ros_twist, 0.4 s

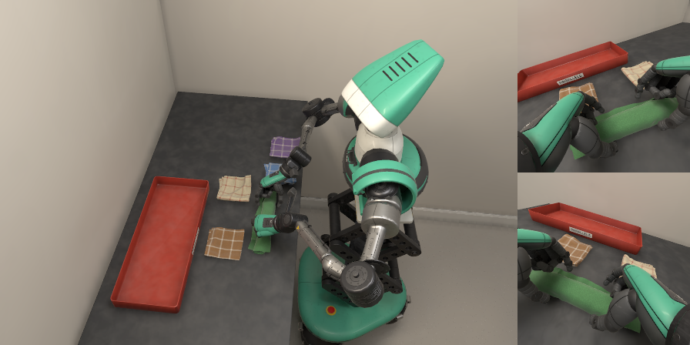R 384 38 898, 2 42 -91, 100 -4 0, 41, tips 15 8 124, 15 85 125, 6 43 74, -10 40 66, -21 39 60. L 389 140 898, -2 -40 -91, -100 5 0, 42, tips 15 -8 124, 15 -86 126, 6 -43 74, -10 -40 66, -21 -39 60. Base. Camera 341 1101 2229, 5 -67 -74, -100 -7 0

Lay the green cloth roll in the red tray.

right_twist: {linear: {x: -0.002, y: 0.000, z: -0.064}, angular: {x: 0.00, y: 0.00, z: 0.00}}
right_gripper: {position: 0.041}
right_thumb: {thumb_x: 0.000, thumb_y: 0.000, thumb_z: 0.000}
right_index: {index_x: 0.000, index_y: 0.000, index_z: 0.000}
right_middle: {middle_x: 0.000, middle_y: 0.000, middle_z: 0.000}
right_ring: {ring_x: 0.000, ring_y: 0.000, ring_z: 0.000}
right_little: {little_x: 0.000, little_y: 0.000, little_z: 0.000}
left_twist: {linear: {x: -0.002, y: 0.000, z: -0.062}, angular: {x: 0.00, y: 0.00, z: 0.00}}
left_gripper: {position: 0.042}
left_thumb: {thumb_x: 0.000, thumb_y: 0.000, thumb_z: 0.000}
left_index: {index_x: 0.000, index_y: 0.000, index_z: 0.000}
left_middle: {middle_x: 0.000, middle_y: 0.000, middle_z: 0.000}
left_ring: {ring_x: 0.000, ring_y: 0.000, ring_z: 0.000}
left_little: {little_x: 0.000, little_y: 0.000, little_z: 0.000}
cmd_vel: {linear: {x: 0.000, y: 0.000}, angular: {z: 0.000}}
